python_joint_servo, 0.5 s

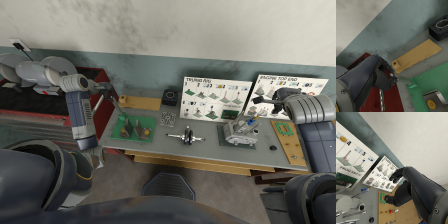R joints 83 56 -70 121 20 -86 28, 460 -431 338, 20 -37 -91, 90 -31 32, 47, tips 15 16 124, 24 78 125, 6 78 126, -10 40 66, -22 39 59. L joints 50 34 -26 99 26 -92 -10, 504 382 237, 0 0 -100, -100 -7 0, 4, tips 15 -34 124, 16 -61 124, 6 -45 63, -10 -43 56, -22 -42 51. Torso joints 660. Base. Camera 104 8 730, 56 6 -82, 11 -99 0
right.servo_j([1.448, 0.982, -1.215, 2.112, 0.351, -1.493, 0.495])
right.gripper.move(0.047)
right.move_thumb(0.015, 0.016, 0.124)
right.move_index(0.024, 0.078, 0.125)
right.move_middle(0.006, 0.078, 0.126)
right.move_ring(-0.010, 0.040, 0.066)
right.move_little(-0.022, 0.039, 0.059)
left.servo_j([0.873, 0.597, -0.454, 1.722, 0.453, -1.607, -0.166])
left.gripper.move(0.004)
left.move_thumb(0.015, -0.034, 0.124)
left.move_index(0.016, -0.061, 0.124)
left.move_middle(0.006, -0.045, 0.063)
left.move_ring(-0.010, -0.043, 0.056)
left.move_little(-0.022, -0.042, 0.051)
torso.move(0.660)
base.move(0.000, 0.000, 0.000)

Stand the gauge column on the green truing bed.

right.servo_j([1.450, 0.982, -1.215, 2.113, 0.353, -1.493, 0.494])
right.move_little(-0.021, 0.039, 0.059)
left.servo_j([0.871, 0.605, -0.452, 1.723, 0.457, -1.618, -0.162])
left.gripper.move(0.000)
left.move_thumb(0.019, -0.062, 0.111)
left.move_index(0.021, -0.034, 0.112)
left.move_little(-0.021, -0.041, 0.051)
